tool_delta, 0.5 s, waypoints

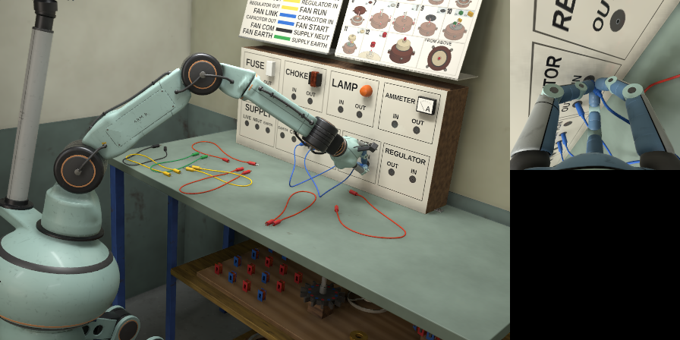R 353 539 1622, 61 50 61, -43 86 -28, 6, tips 0 -10 143, 11 3 145, -11 5 146. Base. Camera 630, 2 34 94, 100 -7 0

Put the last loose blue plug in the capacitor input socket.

R499492515501502501510t500516490i471488477m530483475 B500500500
